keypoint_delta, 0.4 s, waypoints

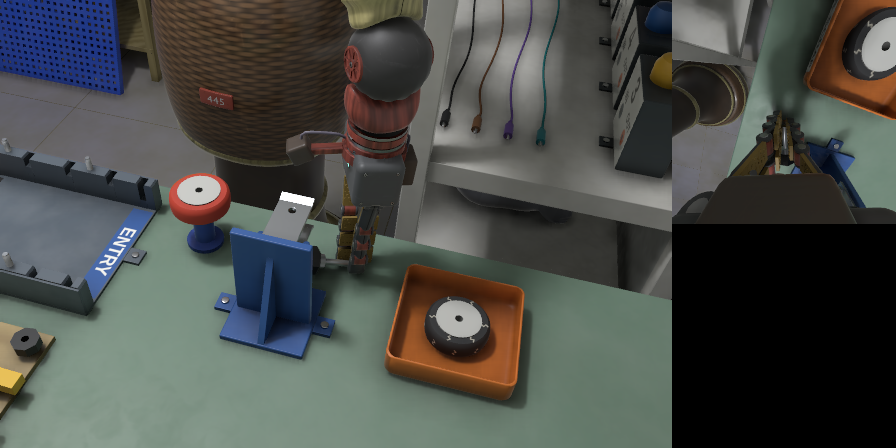R 49 624 568, -6 100 -2, 13 -1 -99, 6. Camera 646, 3 71 71, 100 -4 0

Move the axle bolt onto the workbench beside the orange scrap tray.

R540499516500500494504500504
